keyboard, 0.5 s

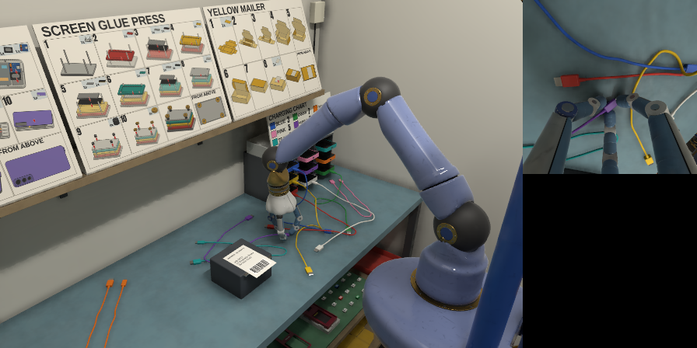R 71 743 1086, 13 99 4, 74 -7 -67, 17, tips 0 -15 146, 16 10 146, -13 8 146. Base. Camera 759, 0 45 89, 100 0 0

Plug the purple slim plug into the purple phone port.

> a5 r3 i9 l27 x1
